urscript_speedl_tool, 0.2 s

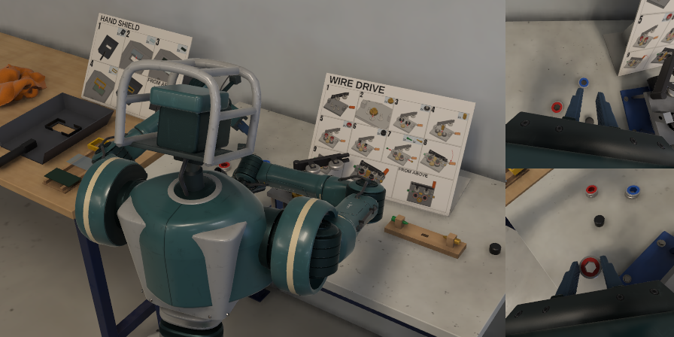R -114 1206 1669, -22 78 58, 93 0 36, 39. L -85 1114 1853, 48 81 33, 55 0 -83, 25. Base. Camera 1268, -3 56 83, 100 6 0

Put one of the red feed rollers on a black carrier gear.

speedl(in_tool([0.063, 0.113, -0.212, 0.16, 0.01, -0.22]), a=5) # right
rq_move(188) # right
speedl(in_tool([0.000, 0.000, 0.000, 0.00, 0.00, 0.00]), a=5) # left
rq_move(198) # left
set_base([0.000, 0.000, 0.00])
